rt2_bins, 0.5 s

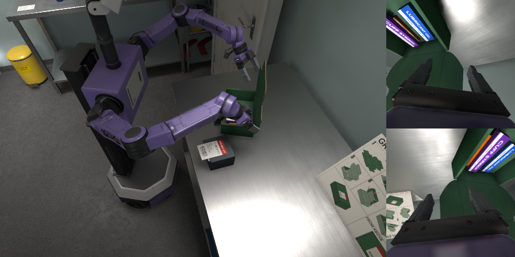R 680 -152 1057, 55 31 -77, -49 87 0, 85. L 681 159 1056, 54 -32 -78, 51 86 0, 85. Base. Camera 567 -845 1891, -12 60 -80, 99 16 -2

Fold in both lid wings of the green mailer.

0 145 135 128 127 130 128 25 145 129 128 128 128 128 24 128 128 128
